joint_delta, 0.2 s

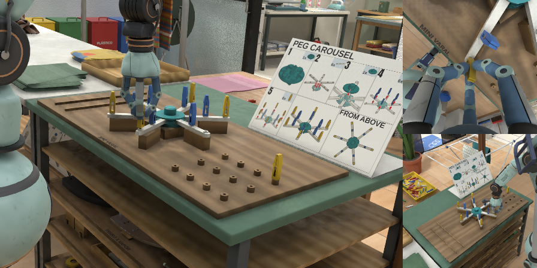R joints -12 13 128 -6 30 84, 355 72 946, 3 -2 -100, 41 -91 3, 9, tips 0 -10 145, 12 6 146, -13 7 147. Torso joints 285. Base. Camera -295 -907 1302, 62 71 -32, 77 -63 8

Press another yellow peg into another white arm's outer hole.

R499510503495487506491t500510494i477490486m523491486
